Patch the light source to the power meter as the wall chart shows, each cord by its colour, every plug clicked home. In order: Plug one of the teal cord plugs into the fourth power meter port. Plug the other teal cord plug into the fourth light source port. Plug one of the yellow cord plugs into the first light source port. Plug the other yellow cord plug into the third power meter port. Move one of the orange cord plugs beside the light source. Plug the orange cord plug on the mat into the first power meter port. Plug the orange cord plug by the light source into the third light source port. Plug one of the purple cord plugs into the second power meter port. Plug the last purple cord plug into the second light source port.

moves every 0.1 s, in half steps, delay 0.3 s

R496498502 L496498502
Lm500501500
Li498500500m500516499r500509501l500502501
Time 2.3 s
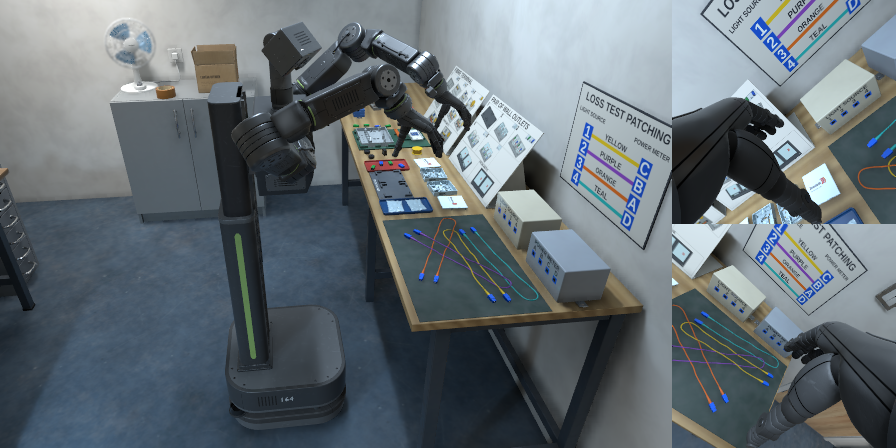C531 R547615527500600500599500512080t513490603i518589604m503590605r489590602l476588586e461591488 L584628604500600500401500488081t513510603i518411604m503410605r489410602l476412586e514578662

Li497500500m500537488r500536496l502520506
Li496500500m501547468r502554473l505545497
Li497500500m502535463r502544457l506551473
Lr502520462l504533460
Li499500500
Lm500501494l500500488
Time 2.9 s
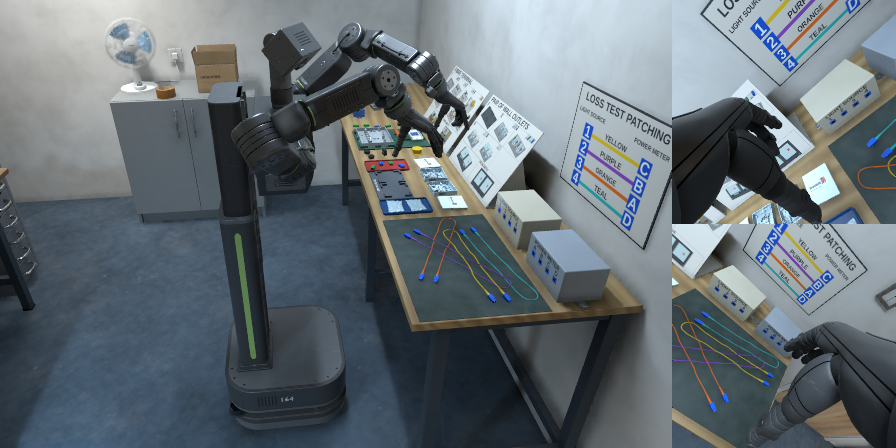C531 R546614527499600500599501512080t513490603i518589604m503590605r489590602l476588586e461592488 L584628604500600500401500488065t513510603i514411604m504455584r490457588l479446589e514578662

Lr500500498l500499496
R499494503 L499494503m500500497r500500498l500500498
R499484503e502484499 L499484503e502486499
R496468502e502468499 L496468502r500500498e502468499
R496450502e500452500 L496450502e502452499
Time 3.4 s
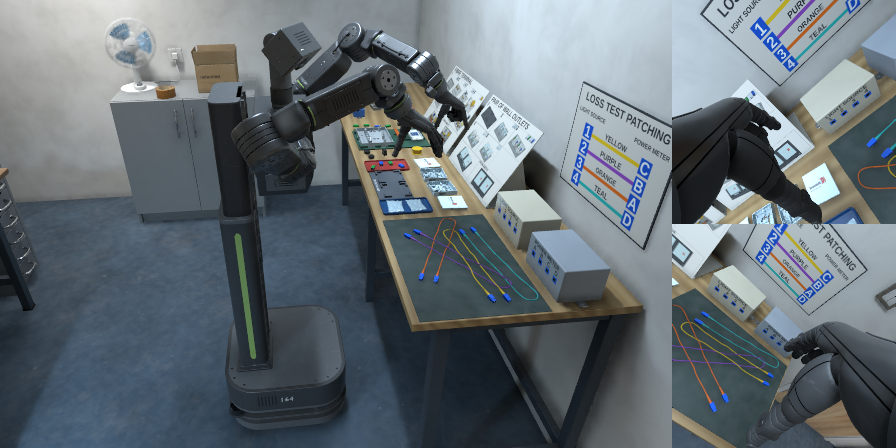C531 R546614527499600500599501512080t513490603i518589604m503590605r489590602l476588586e461591488 L584628604500600500401500488061t513511603i513411604m505463563r491467558l482467551e514578662

R496436502e501444502 L496438502e499446498
R496434502e504442503 L496436502e501446497
R497438504e503444501 L497438504e501448497
R497446504e502448499 L499444503e502450499
R499448503e502448499 L499446503e502450499
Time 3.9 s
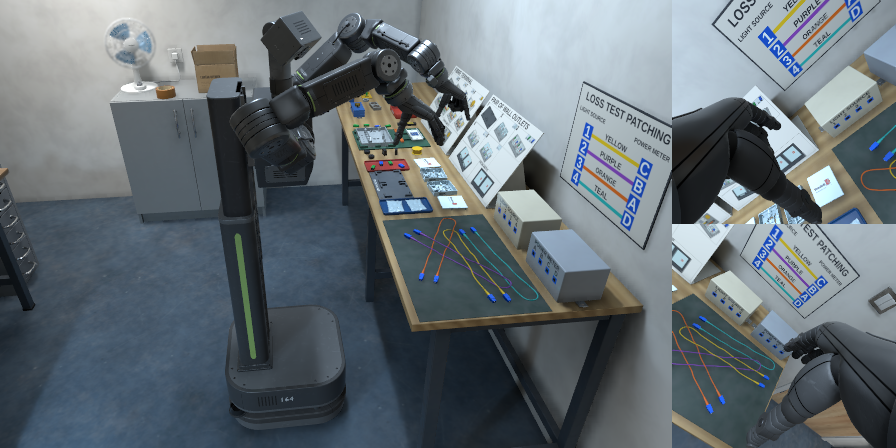C531 R546605527499600500599501512080t513490603i518589604m503590605r489590602l476588586e461584488 L584619604500600500401500488061t513511603i513411604m505463563r491467556l482468550e514571662

R498448501e502448499 L498448501e502450499
R496444502e502448499 L496446502e501448497
R496446502e500448500 L496448502e501448497
R496454502e501450497 L496454502e502450499
R496468502e501462497 L496468502e504460498
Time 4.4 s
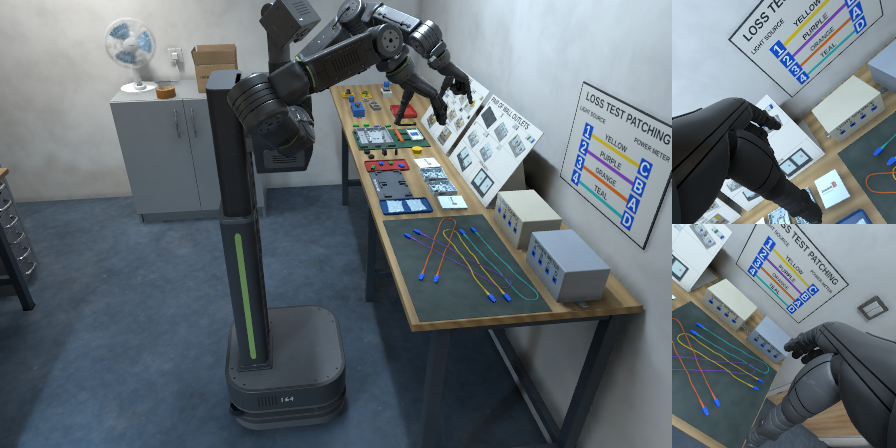C531 R547594527499600500599501512080t513490603i518589604m503590605r489590602l476588586e461572488 L584607604500600500401500488061t513511603i513411604m505463563r491467556l482468550e514560662

hold
hold
hold
hold
hold
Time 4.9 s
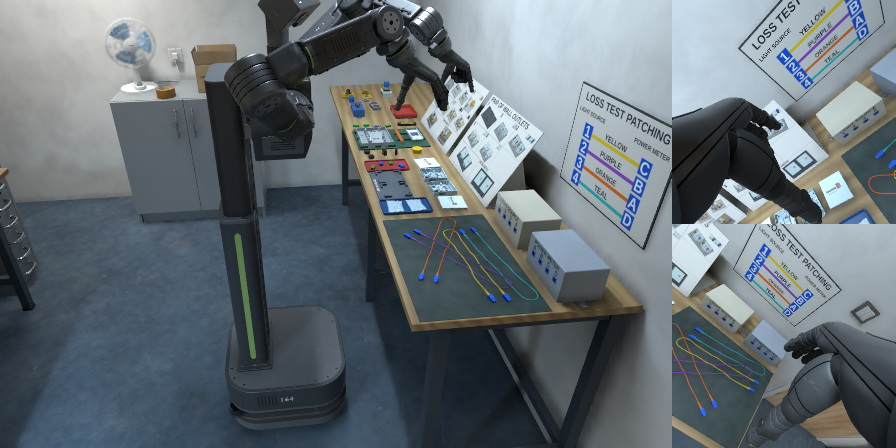C531 R546586527499600500599501512080t513490603i518589604m503590605r489590602l476588586e461563488 L584600604500600500401500488061t513511603i513411604m505463563r491467556l482468550e514550662

B501498496
B503494488
B506489479
B509483470
B512478461
B513474452
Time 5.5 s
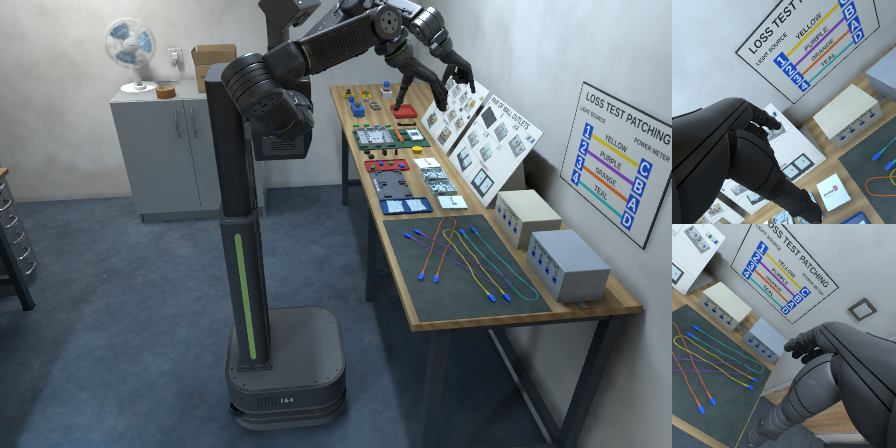C531 R545586524499600500600501509080t513490603i518589604m503590605r489590602l476588586e460563486 L585600600500600500400500491061t513511603i513411604m505463563r491467556l482468550e516550660

B515471445
B517467439
B518463433
B519460428
B520458424
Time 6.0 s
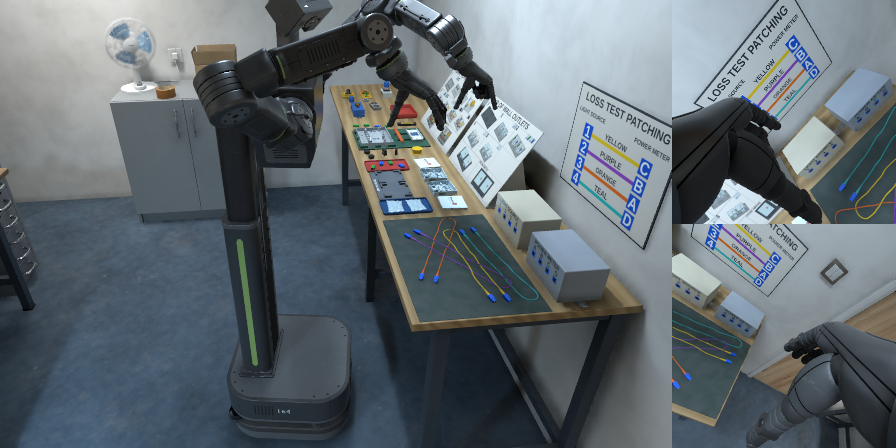C531 R539586495499600500600501492080t513490603i518589604m503590605r489590602l476588586e449563474 L590600563500600500400500508061t513511603i513411604m505463563r491467556l482468550e531550637

B520457421
B521456419
R496498505 B521455418
B521455418
B521456419
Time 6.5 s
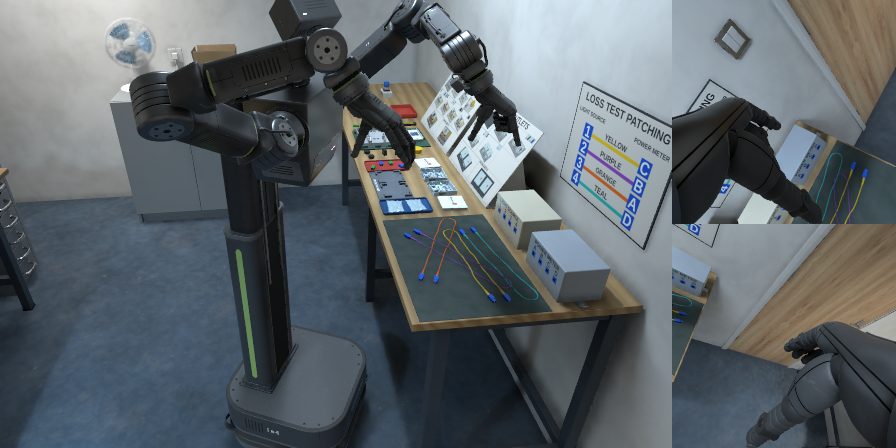C531 R516586452499600500594501465080t513490603i518589604m503590605r489590602l476588586e425563458 L585600503500600500406500535061t513511603i513411604m505463563r491467556l482468550e548550592

B520457421
B519459425
B519462430
B518465435
B516468441
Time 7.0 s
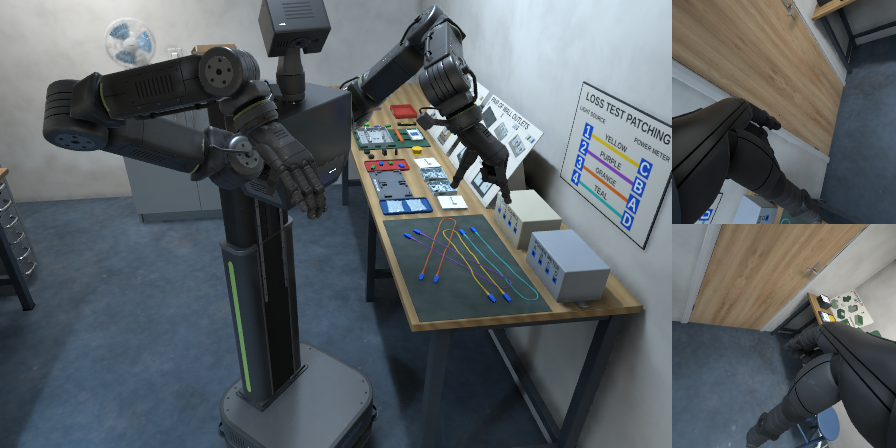C531 R480586414500600501579501438080t513490603i518589604m503590605r489590602l476588586e394563448 L561600443500600500421500561061t513511603i513411604m505463563r491467556l482468550e553550539

B514472448
B512476456
B510481464
B508485473
B505490482
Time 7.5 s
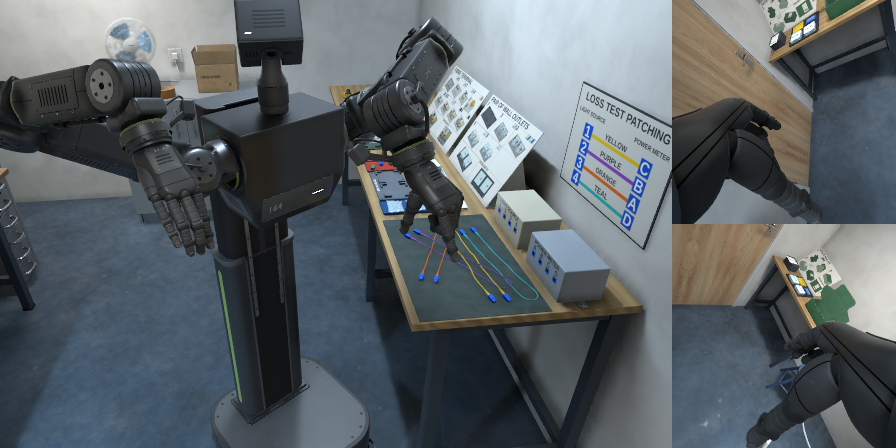C531 R447586395500600501563501422080t513490603i518589604m503590605r489590602l476588586e370563446 L532600405500600500437500577061t513511603i513411604m505463563r491467556l482468550e545550498

B502495492
hold
hold
L522514525t500496501i500504501
L540530543t500491501i500509501
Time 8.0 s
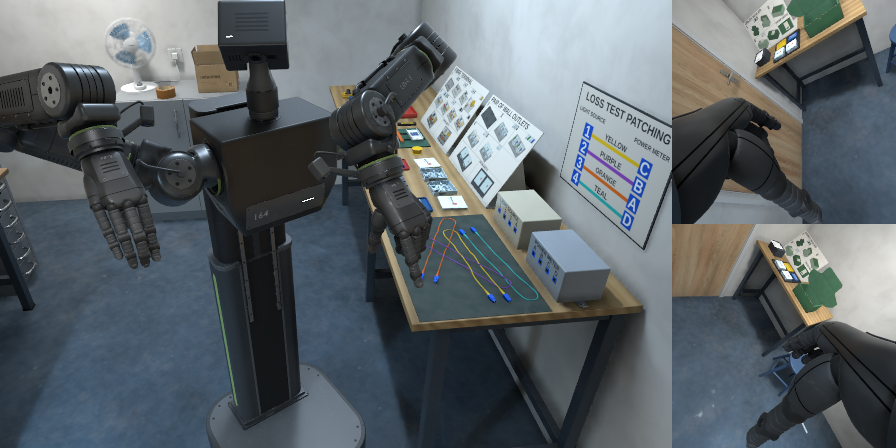C531 R434586390500600501557501418080t513490603i518589604m503590605r489590602l476588586e360563448 L520600394500600500443500582061t513511603i513411604m505463563r491467556l482468550e539550483

L562546565t500489501i500511501
L576554582t500487500i500513500e569498568
L582560595t500488500i500513500e571500576
L581560600t500488500i500513500e569506582
L579560601t500487500i500512500e567514583
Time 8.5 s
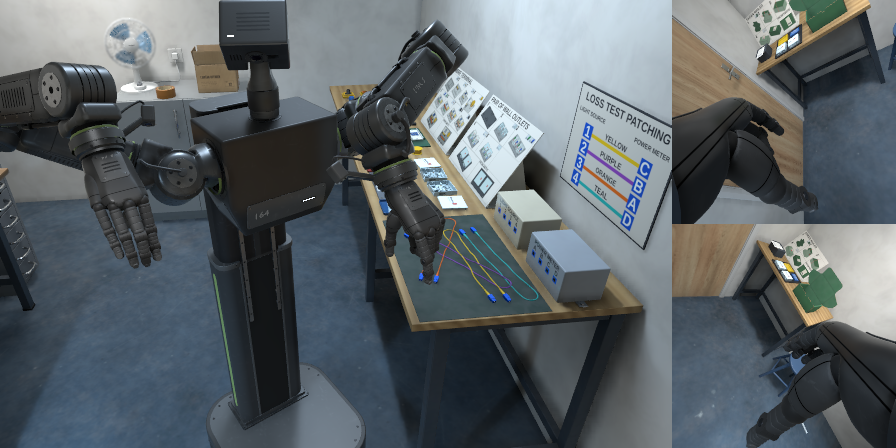C531 R435586390500600501557501418080t513490603i518589604m503590605r489590602l476588586e360563447 L528605401500600500443500582046t513501605i513422605m505463563r491467556l482468550e545550488

L577558602t500489500i500510500e574532588
L575558603t500491500i500505500e583552592
L573558607t500499500i500504500e589574598
L572556609t501486496i502518495m500500498r500500498l500499498e583588606
L571554612t500499500i500501500m500500499r500500499l501500500e570594615
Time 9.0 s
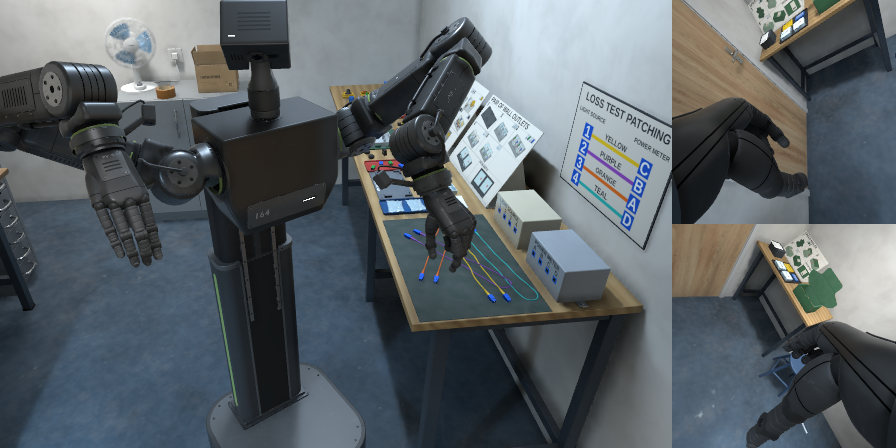C531 R435586390500600501557501418080t513490603i518589604m503590605r489590602l476588586e360563447 L545619422500600499443500582018t513483605i513440605m505464563r491467556l482468550e561552506

L569554613t501487497i501511497m500500499r500499498l501500499e557602624
L567554614t499505501i498491502m500500501r500500501l500500501e540604630
L564552616i499494501e523610637
L562552617t499507502r500500501e504618639
L558550618504496498500e486622640
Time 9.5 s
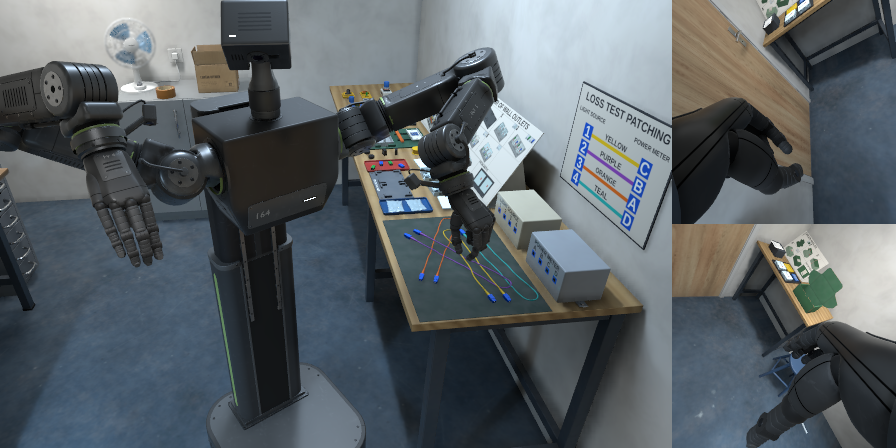C531 R435586391500600501557501418080t513490603i518589604m503590605r489590602l476588586e360563447 L561631446500600499443500582003t513472603i514451603m505464561r492466555l482467549e578570531

L557550619504492495500
L553548621507486492500
L551548622509482491500
L550546623511478490500e427574603
L548546624512476489500e420542595
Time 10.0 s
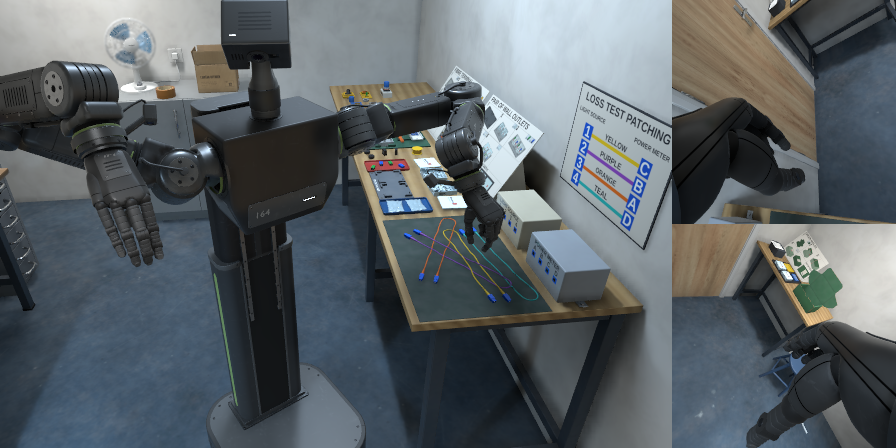C531 R435586391500600501557501418080t513490603i518589604m503590605r489590602l476588586e360563447 L574642471501600500441500580013t512479605i513443605m505463562r492466556l482467550e579596561

L547544627513474486500e415514589
L544544626515474486500e416496581
L544544626516472487500e418490571
L542544627518470486500e421490561
L541542628518468486500
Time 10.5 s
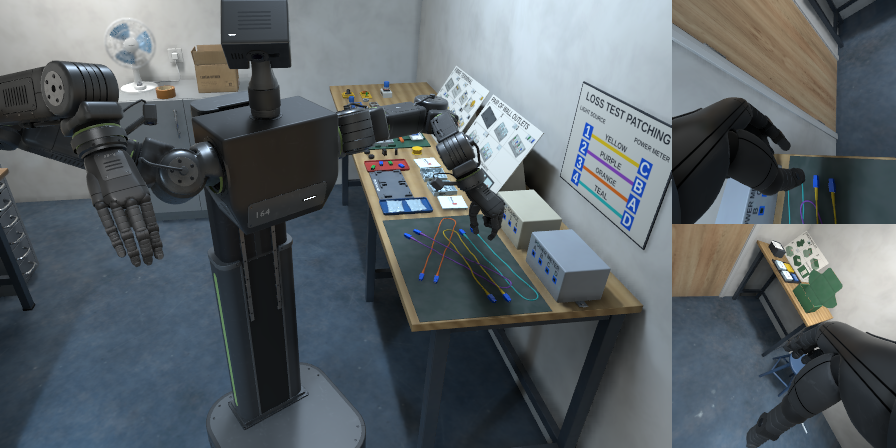C531 R435586391500600501557501418080t513490603i518589604m503590605r489590602l476588586e360563447 L585652497508599508428500570013t512479605i513443605m505463562r492466556l482467550e563611584

L538542627520466487500
L535544626521464489500
L533544627523462488500e451498523
L531546626524460490500e467488515
L530546624527460491500e484480508
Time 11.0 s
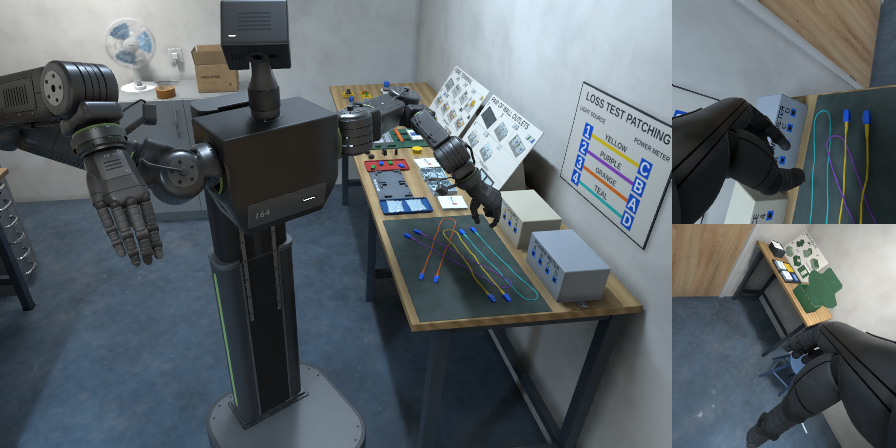C531 R435586391500600500557501418080t513490603i518589604m503590605r489590602l476588586e360563447 L594662525514596523414500551013t512479605i513443605m505463562r492466556l482467550e545609598

L527546619528458493500e508466498
L526544612528458493500e528456488
L525544606527458495500e547446478
L522544601527460495500e563446465
L519546594528460497500e569458460
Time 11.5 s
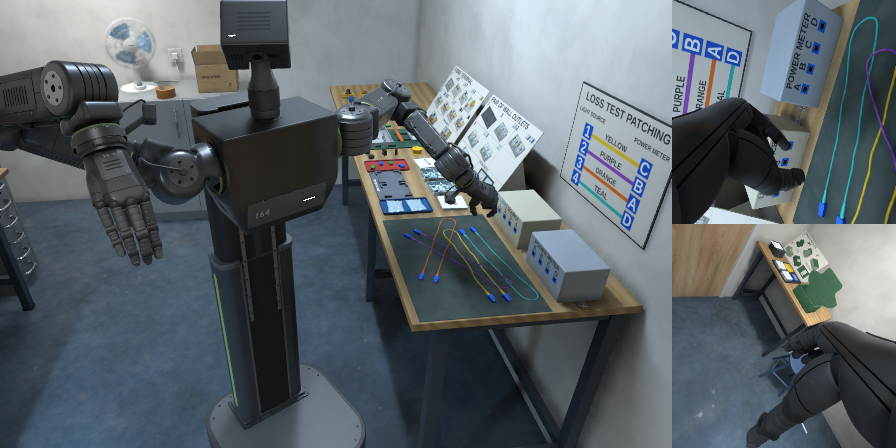C531 R435586391500600500557500418080t513490603i518589604m503590605r489590602l476588586e360563447 L600672553510589544403499524013t512479605i513443605m505463562r492466556l482467550e538606601

L518546587529460499500e575474453
L517550577528458502500e580490446
L514554567526460502500e583504437
L510560551522466504500e576518438
L508560537517474503500
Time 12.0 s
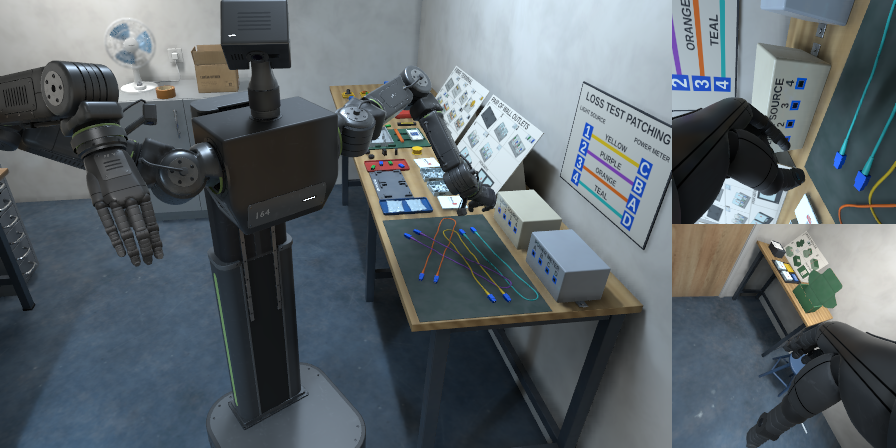C531 R435586391500600500557500418080t513490603i518589604m503590605r489590602l476588586e360563447 L604681575496579561400500493013t512479605i513443605m505463562r492466556l482467550e550596595

L504544521
hold
hold
hold
hold
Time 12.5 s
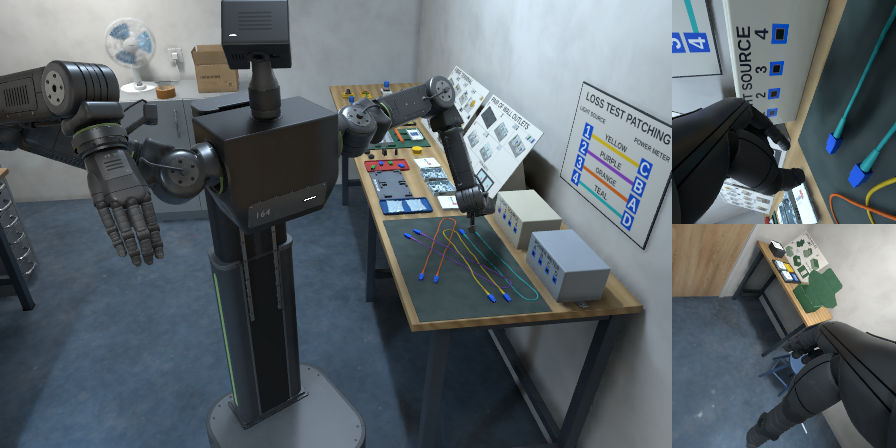C531 R435586391500600500557501418080t513490603i518589604m503590605r489590602l476588586e360563447 L606692585481570569404500473013t512479605i513443605m505463562r492466556l482467550e564599584

hold
hold
L499500498
L498500496
hold
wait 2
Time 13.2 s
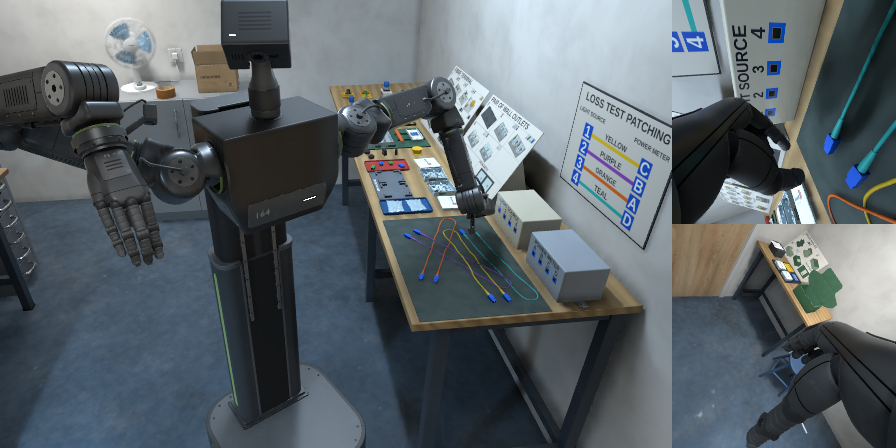C531 R435586391500600500557501418080t513490603i518589604m503590605r489590602l476588586e360563447 L606692585481570569404500473013t512479605i513443605m505463562r492466556l482467550e564599583

L503508492
L507518483501500502500
L507532483
L503540489
L500542496
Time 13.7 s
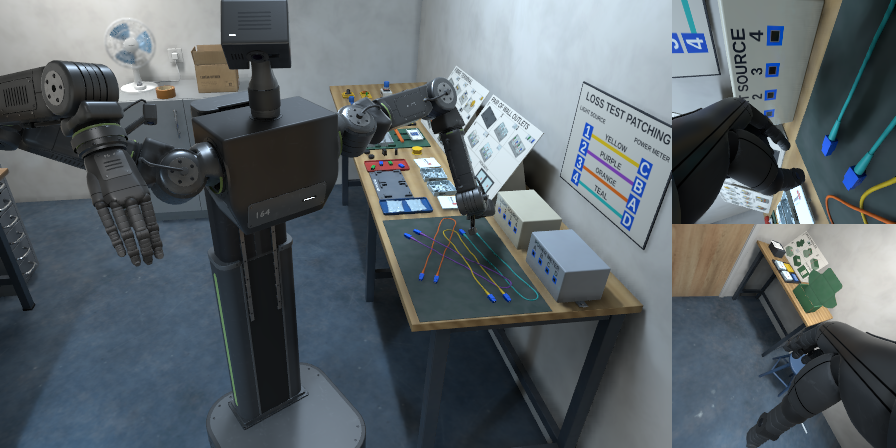C531 R435586391500600500557501418080t513490603i518589604m503590605r489590602l476588586e360563447 L606693583481570569404500473013t512479605i513443605m505463562r492466556l482467550e565600582

L499538498
L499530498
L498524501
L498514501
hold
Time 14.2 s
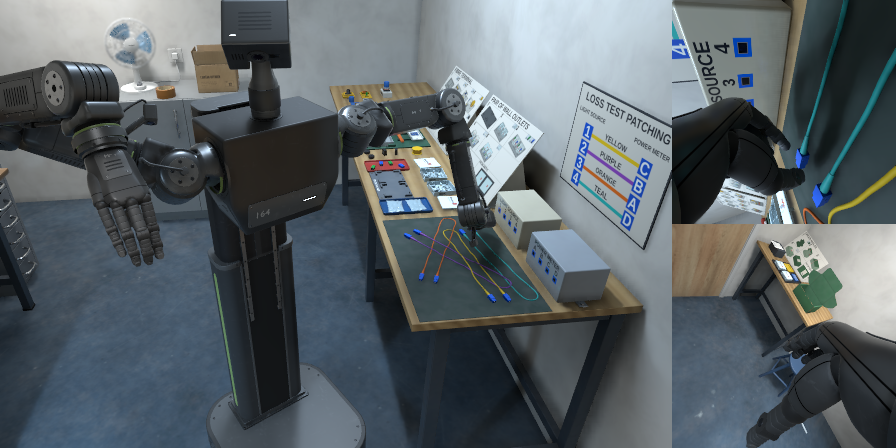C531 R435586391500600500557501418080t513490603i518589604m503590605r489590602l476588586e360563447 L607702581480569569404499473013t512479605i513443605m505463562r492466556l482467550e570605577

hold
Lt501495500i500501501
L501500502499498498500t501493500i500504501
hold
Lt501494500i501507500
L498502501t500494499i501508499
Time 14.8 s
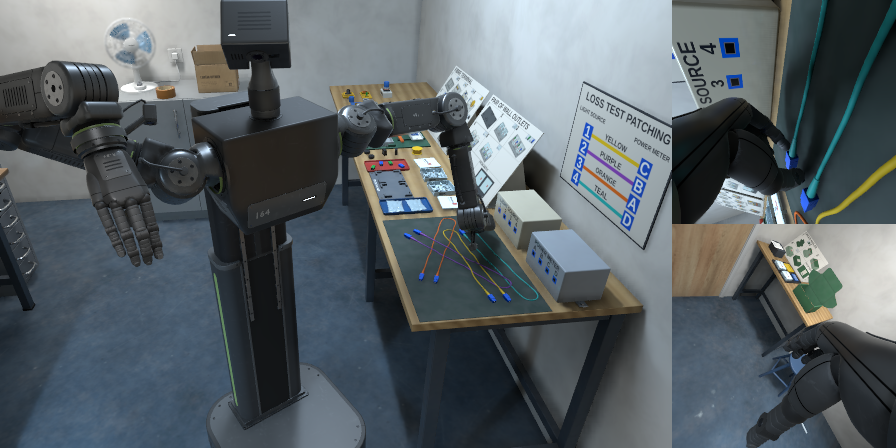C531 R435586391500600500557501418080t513490603i518589604m503590605r489590602l476588586e360563447 L607704581480569569404499473013t512478605i513443605m505463562r492466556l482467550e571606575

Lt500494499i501509499
L498502501500500500500t500495500i501509499
Lt501498499i501507498
Lt501494497i502511496m500500499r500500499l501500499
Lt502489495i503514494m500500497r500500497l501500498
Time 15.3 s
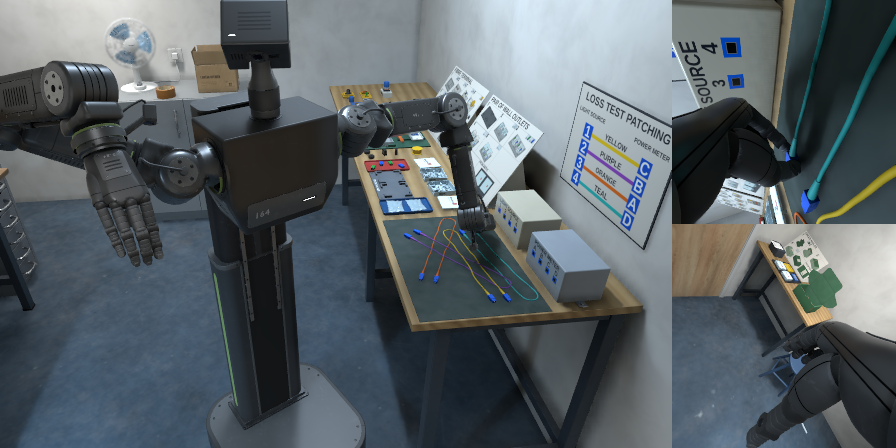C531 R435586391500600500557501418080t513490603i518589604m503590605r489590602l476588586e360563447 L607704581480570569404500472001t512470604i513448606m505464562r492466556l482467550e571607574

Lt501488496
Lm500500497l501500498
Li502514495m500500497r500500498l501500498
L497500499r500500498
L499490498m500500497r500500498l500500498
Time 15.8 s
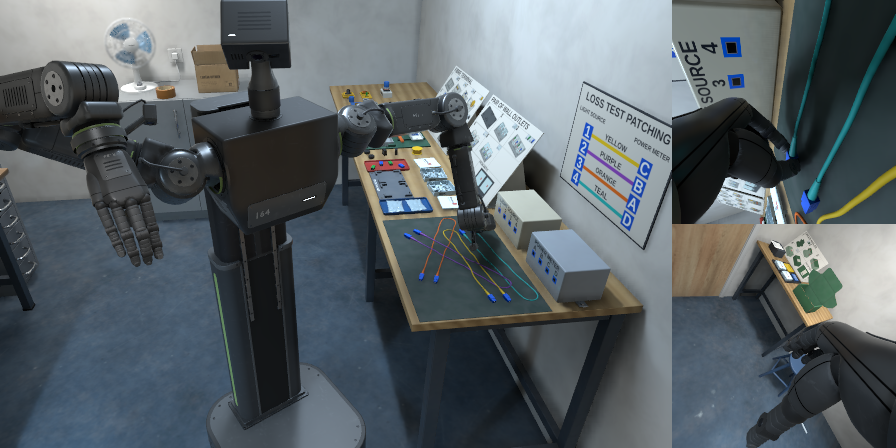C531 R435586391500600500557501418080t513490603i518589604m503590605r489590602l476588586e360563447 L607704582480569569404501472000t513469604i513450606m505463560r492466553l482467549e571607574

L498474496500502500500
L501456488500514500500t502491497i502511497m500500498r500500498l500500498
L500444478500526500500t501495498i501507498m500500498r500500498
L501442463500536500500i501506498r500499499l500499499
L501446454500542500500t501493498i501508498
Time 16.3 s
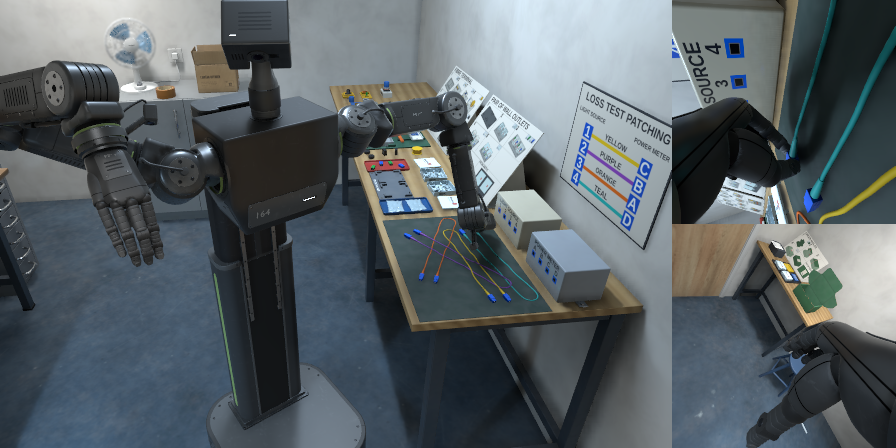C531 R435586391500600500557501418080t513490603i518589604m503590605r489590602l476588586e360563447 L607702581481570569404500473000t512469604i513450606m505463556r492467551l482467546e571606575

L504452446500546500500t501491497i501508497
L504458442500546500500t501490497i501509497m500499500r500499499l500499499
L507466438500546500500t501489496i502511496m500499499
L507470436500546500500t501488496i502512496r500499498
L508474433500546500500
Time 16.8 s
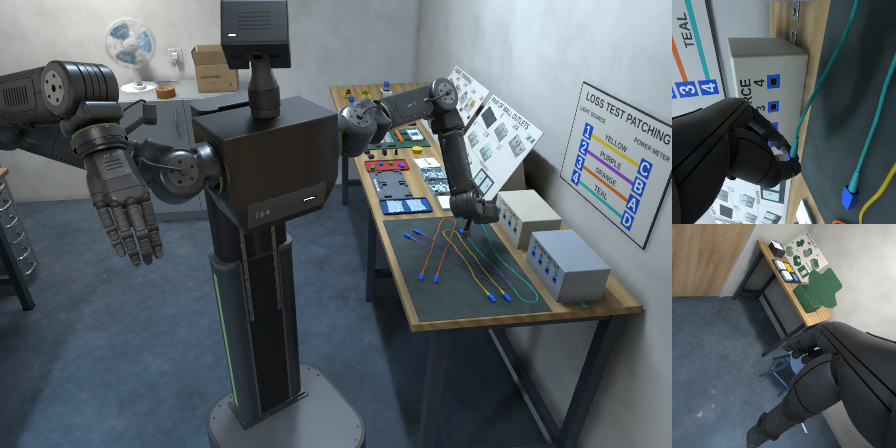C531 R435586391500600500557501418080t513490603i518589604m503590605r489590602l476588586e360563447 L608691573499570572400500498001t513470604i513450606m505463554r492466549l482466544e565599582

L509476430499546498500m500500499l500500499
L509480430499546498500r499499499e494500505
L511482429499546498500
L510486427500546500500
L510488427498546501500
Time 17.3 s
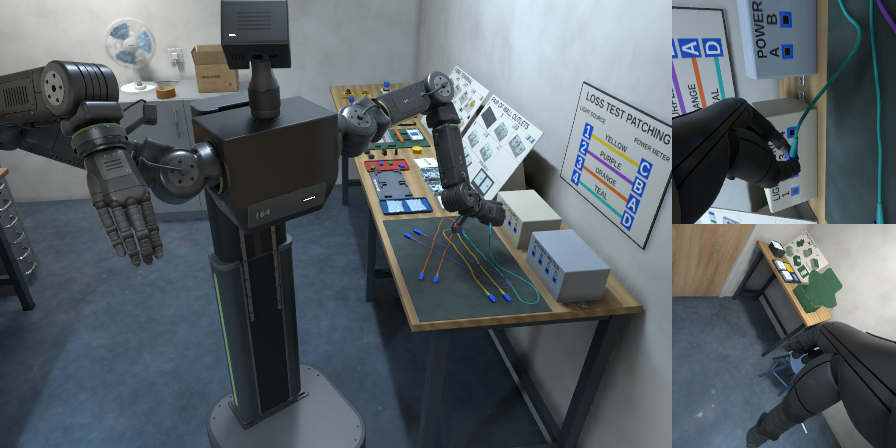C531 R435586391500600500557501418080t513490603i518589604m503590605r489590602l476588586e360563447 L611684559523569568405500532001t513469604i513450606m505462553r492465548l482465543e563596584

L512492427498546501500
L512492427498546501500
L514496427500546500500
L514496427500546500500
L515500429499546498500
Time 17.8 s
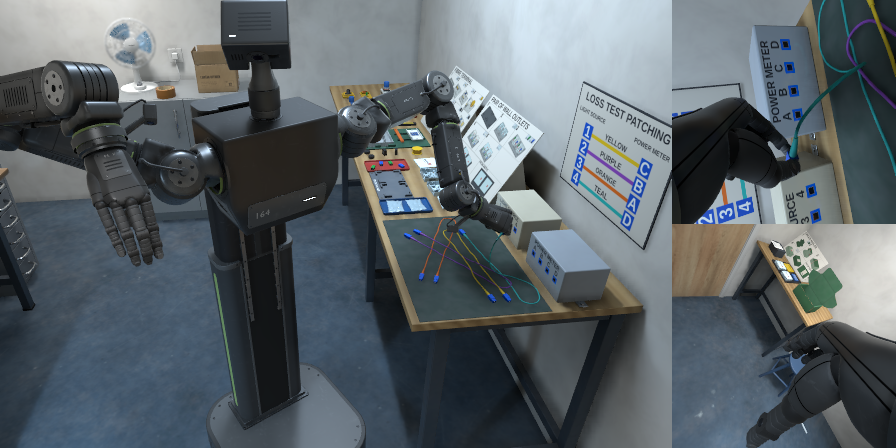C531 R435586391500600500557501418080t513490603i518589604m503590605r489590602l476588586e360563447 L614681543545570556422500562001t512469604i513450606m506462553r491464547l482465543e563596584

L515502429497546499500
L516506431498546501500
L517510433500546500500
L518514435500546500500
L520516438500546500500
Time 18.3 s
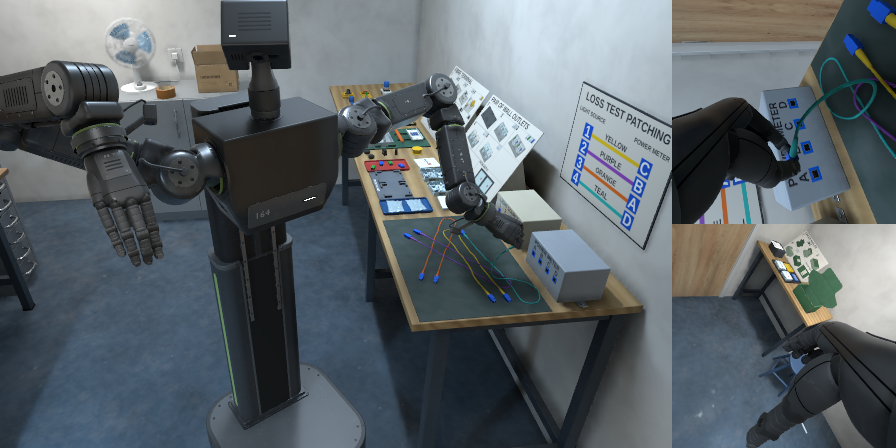C531 R435586391500600500557501418080t513490603i518589604m503590605r489590602l476588586e360563447 L618681526561569538448500585001t512469604i513450606m506462553r491464547l482465543e565598582

L523522443498540501500
L524528450500532500500
L524532463500520500500
L519532477
L512522489t502492498i501508497
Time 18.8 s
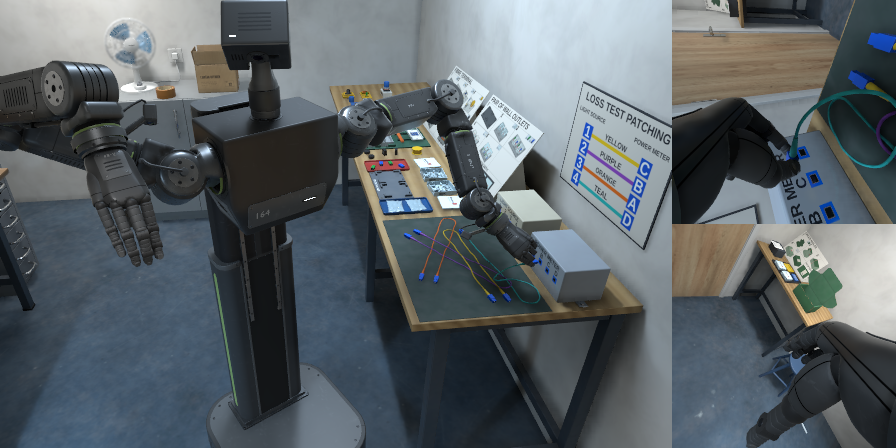C531 R435586391500600500557501418080t513490603i518589604m503590605r489590602l476588586e360563447 L623684511570570515479500598001t512469604i513450606m506462553r491464547l482465543e569601578

Lt502495499i501505498m500500501r500500501l500500501
Lm500501502r500500502l501500502
Lm500501503r500501502l501501502
Lt500494498r500501502
hold
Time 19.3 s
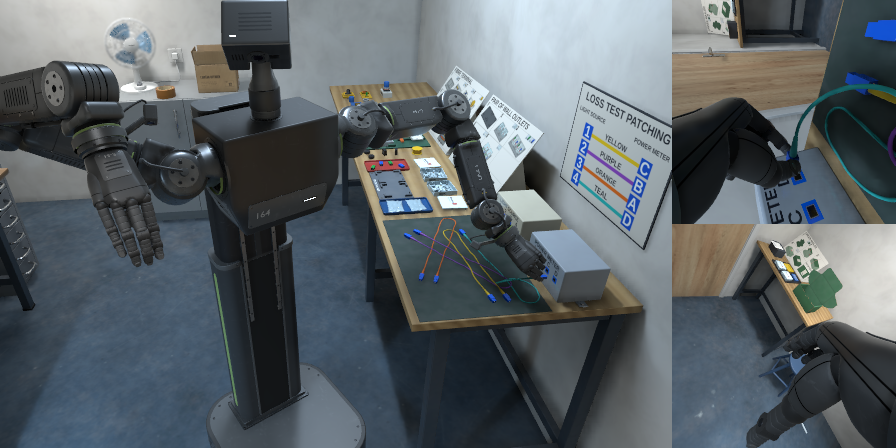C531 R435586391500600500557501418080t513490603i518589604m503590605r489590602l476588586e360563447 L627690505571570509488500599001t513470604i513450606m506462553r491464547l481465543e573606573

hold
hold
hold
hold
L506506504499502498500
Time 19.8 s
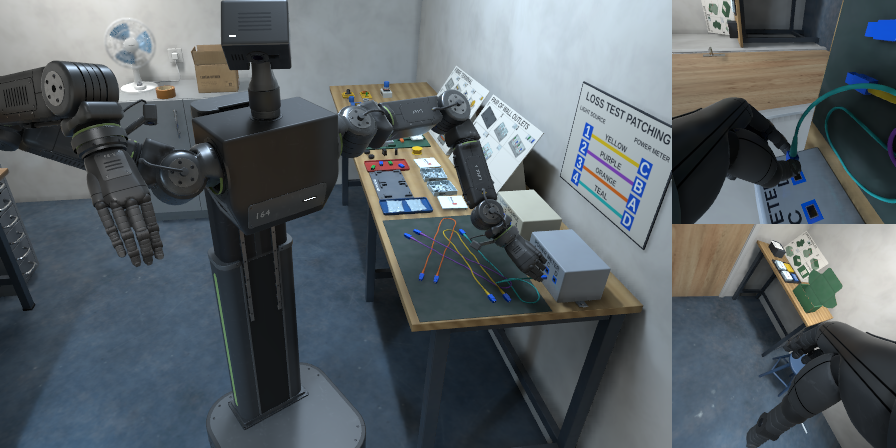C531 R435586391500600500557501418080t513490603i518589604m503590605r489590602l476588586e360563447 L627690505571570509488500599001t513470604i513450605m506463556r491465550l482466545e573606573

L516512505498502496500
L522516507498502496500
L521512505
L515508503499502498500
L511502503
L508500503
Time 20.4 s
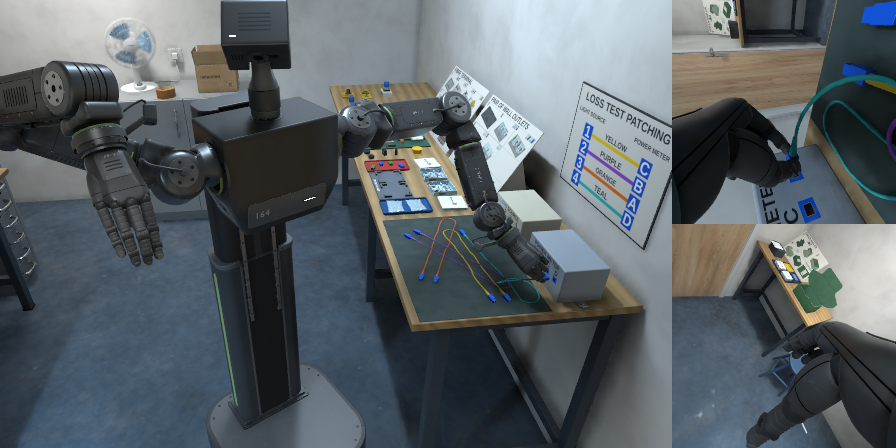C531 R435586391500600500557501418080t513490603i518589604m503590605r489590602l476588586e360563447 L629692506572569508488501599001t513470604i513450605m506463556r491465550l482466545e573607572

L507498501
L507498501
L505498502
L506500504
L506500504
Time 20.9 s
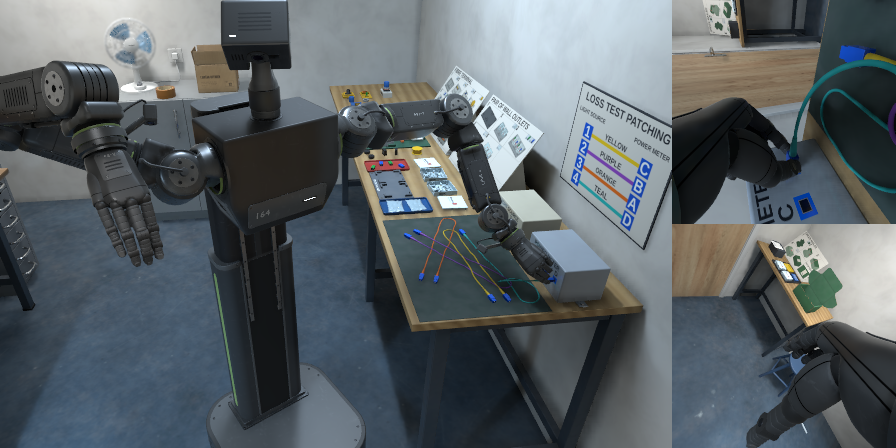C531 R435586391500600500557501418080t513490603i518589604m503590605r489590602l476588586e360563447 L632693506573568507489501599001t513470604i513450605m506463556r491465550l482466545e574608571

L506500504m500500501l500500501
Lt501493498i501508498
Lt501492498i501509498m500500499r500499499l500499499
Lt501491497i501510497r500499498
Lt500490497i501511497m500500498
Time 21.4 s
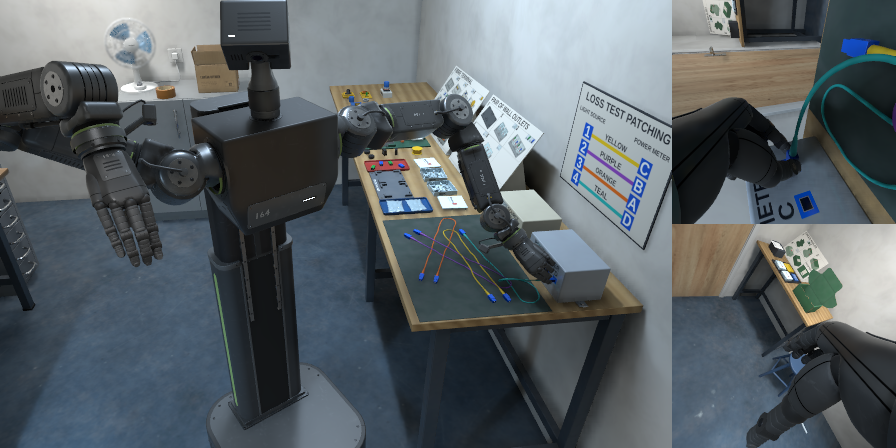C531 R435586391500600501557501418080t513490603i518589604m503590605r489590602l476588586e360563447 L633693506573568507489501599001t513470604i513450605m506463556r491465550l482466545e574608570

Lt501486495i502515495m500499498l500500499
L505500502t502476489i505525489m500499499
L508500503t504469483i507532482
L511502503r500500499
L513502504t504469483i507532481m500500499
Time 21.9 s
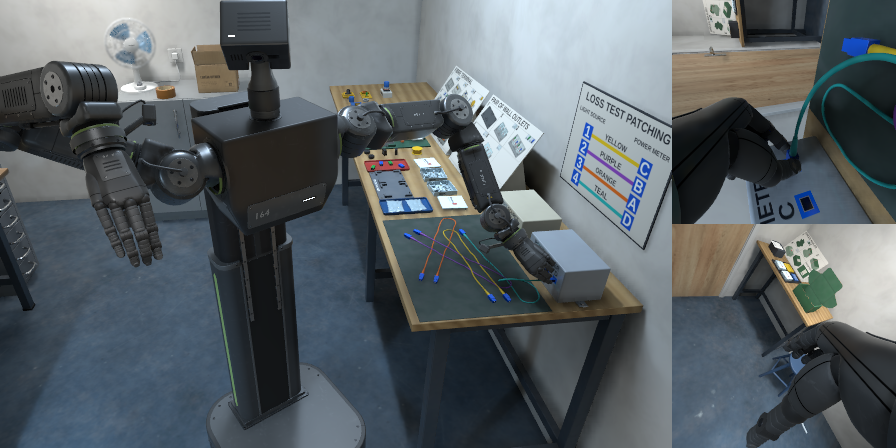C531 R435586391500600501557501418080t513490603i518589604m503590605r489590602l476588586e360563447 L633693506573568507490501599000t513469604i513450606m506463554r491464548l482465544e574608570

L516502505l500499499
L519502506t503470483r500499499
L522502507
L522502509
hold
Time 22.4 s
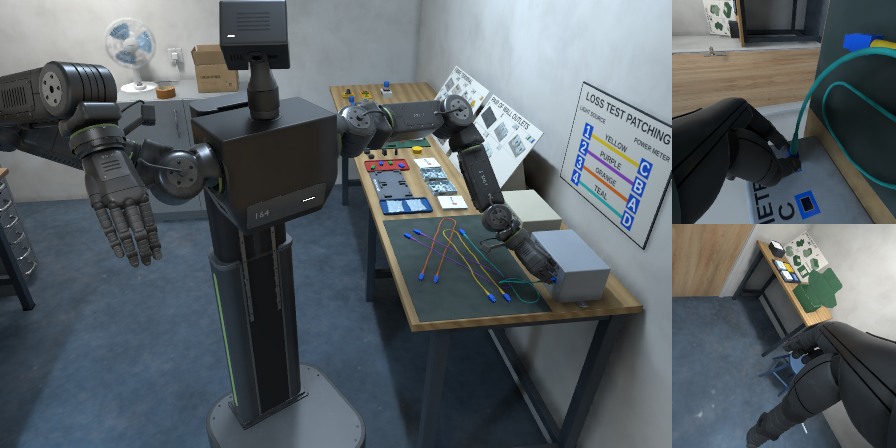C531 R435586391500600501557501418080t513490603i518589604m503590605r489590602l476588586e360563447 L634693506573568507490501599000t515468604i513451606m506462553r491464547l481465543e574608570

hold
hold
hold
L507502505
L500502504
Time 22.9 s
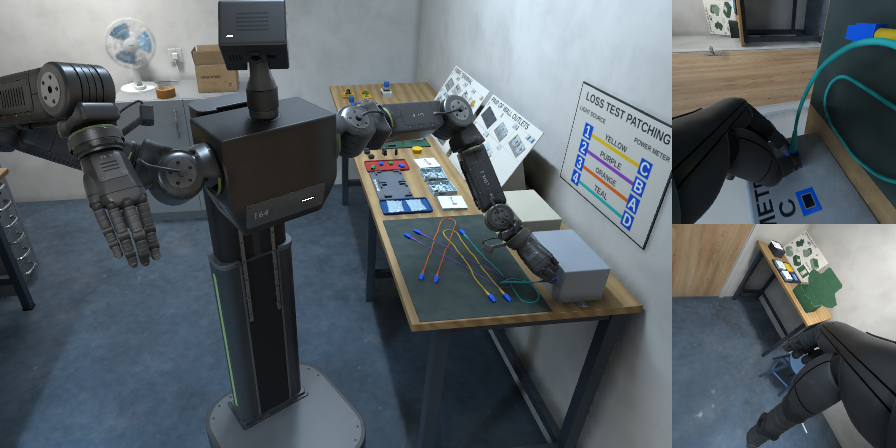C531 R434586391500600501557500418080t513490603i518589604m503590605r489590602l476588586e360563447 L635693506573569507490501600000t515467603i513450606m506462553r491464547l481464543e574608569

L495502503
L492502502
L493500504
hold
hold
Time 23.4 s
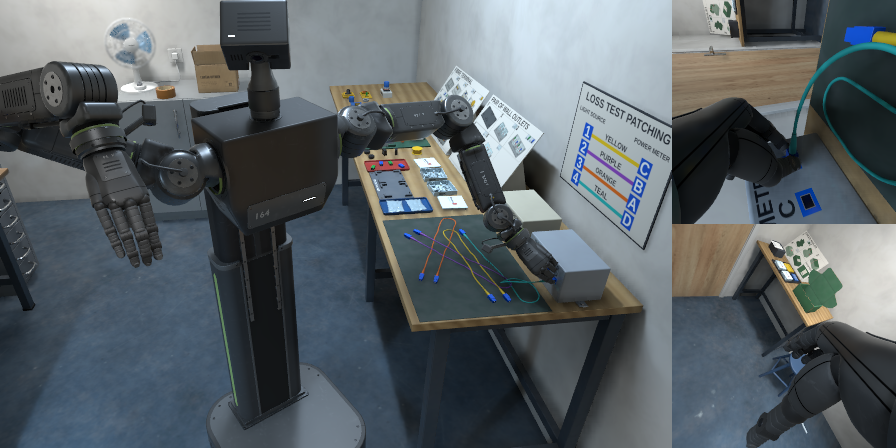C531 R435586391500600501557501418080t513490603i518589604m503590605r489590602l476588586e360563447 L635693506573568507490501599000t514467603i513450606m506462553r491464547l481464543e574608570

Lt504477489i505526487
L497498504t501492497i501510497
Lt500501500i500499500
Lt500501500i500499500
L496490500t500502500i500499500
L492480502t500502500i500499500
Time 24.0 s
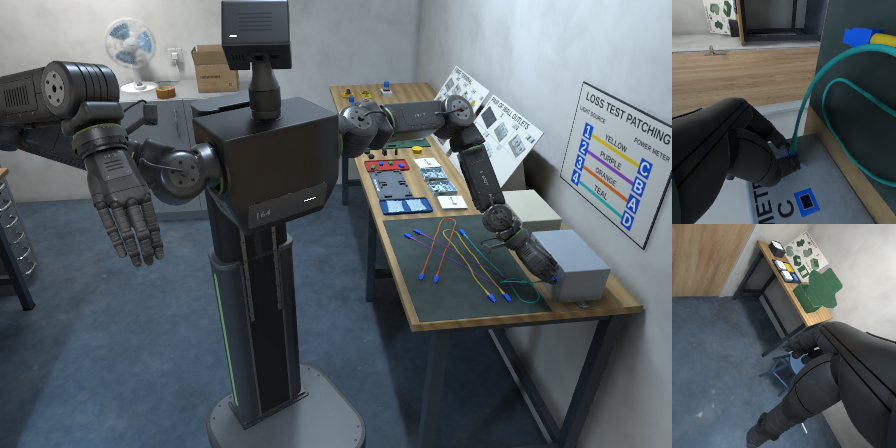C531 R435586391500600501557501418080t513490603i518589604m503590605r489590602l476588586e360563447 L635693506573568507489501599000t513467604i513449606m506462553r491464547l481464543e574608570

L482466509500494500500t500506500i500497499m500500501r500501501l500500501
L472456519500486500500t500509500i500494498m500500503l501502504
L465458533500472500500t500508501i500496499m500501504r500502505l500501503
L462464544500462500500m500501506r500501503l501502504
L462474553500454500500m500501506r500501506l500500503
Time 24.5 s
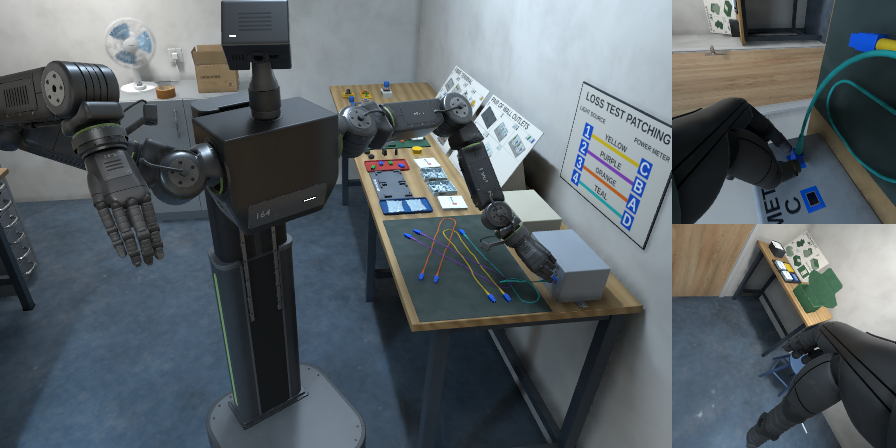C531 R435586391500600501557501418080t513490603i518589604m503590605r489590602l476588586e360563447 L633691507573568508489501599004t513471604i513446606m506462553r492464547l481464543e573607572

L463480559501452502500i500501500l500500501
L463484564501452502500r500501504l500500501e484488522
L463488568501450502500m499500502r500500502l501500501e483490520
L463490568500450500500l501501502e485492519
L462494571500450500500
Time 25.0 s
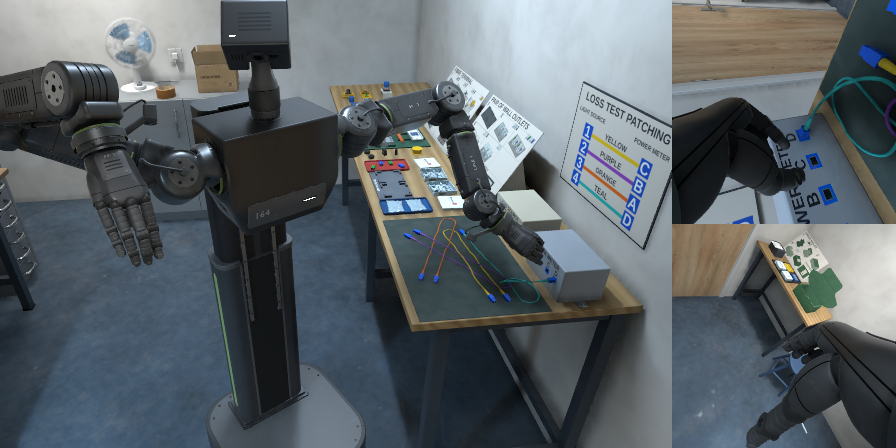C531 R435586391500600500557501418080t513490603i518589604m503590605r489590602l476588586e360563447 L626683517568569527462501593014t513479605i513442605m506464561r492466554l481466548e569601578

L464496570500452500500
L465498572501452502500
L466500574501452502500
L467502575500450500500
L467504575500450500500
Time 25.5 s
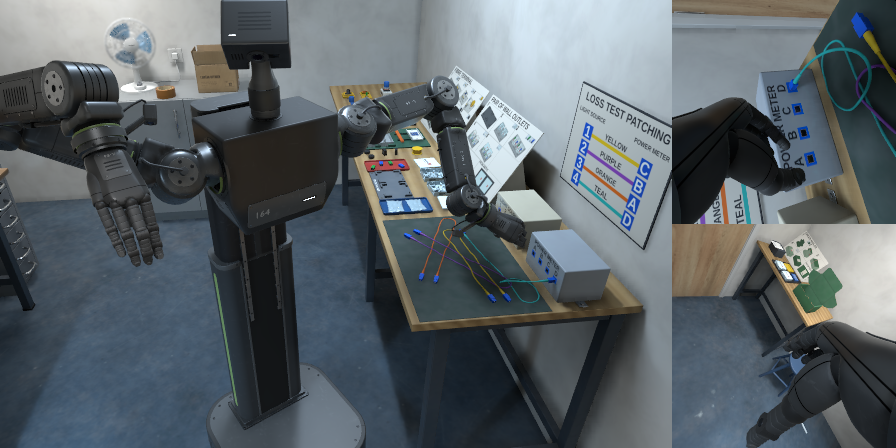C531 R435586391500600500557501418080t513490603i518589604m503590605r489590602l476588586e360563447 L617682533553569549431501573013t513479605i513442605m505464563r492466556l482467550e566599582

L469504575500452500500
L471506571502454499500
L474508567502456499500e503492496
L476510562501458502500e518474477
L477512557501462502500e528466463
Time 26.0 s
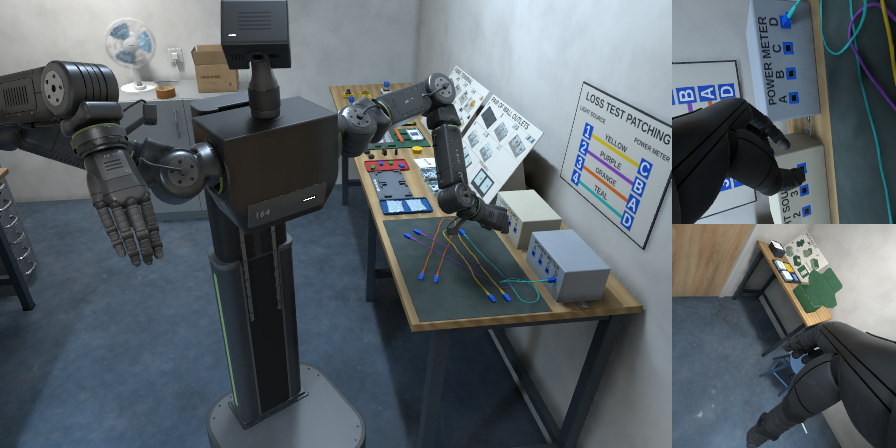C531 R435586391500600500557501418080t513490603i518589604m503590605r489590602l476588586e360563447 L610682549531570564410501543013t513479605i513442605m505464563r492466556l482467550e564597583

L476512555500462500500e529468460
L477516557500458500500e524480468
L476520562500454500500e516494478
L476524562500452500500e512504485
L478528558500454500500
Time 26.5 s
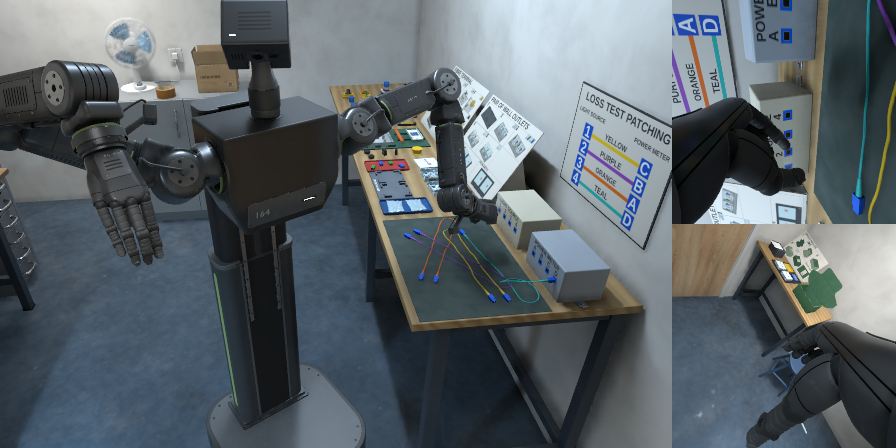C531 R435586391500600500557501418080t513490603i518589604m503590605r489590602l476588586e360563447 L604684563510570571401500514013t513479605i513442605m505464563r492466556l482467550e567592579

L481536550500462500500
L484542540500472500500
L490534523
hold
hold
